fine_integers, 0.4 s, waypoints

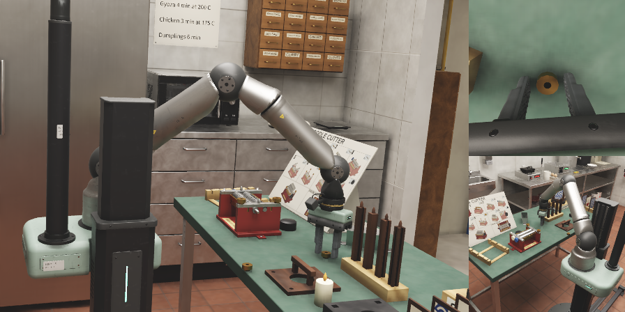R -208 -534 869, 0 0 -100, 89 46 0, 40. Camera -1562 329 1407, 90 -38 -18, -38 -92 7
-20848,-53386,86920,-16309,-26819,-56,3987

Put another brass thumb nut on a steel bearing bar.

-20778,-53447,86588,-16305,-26826,-33,0
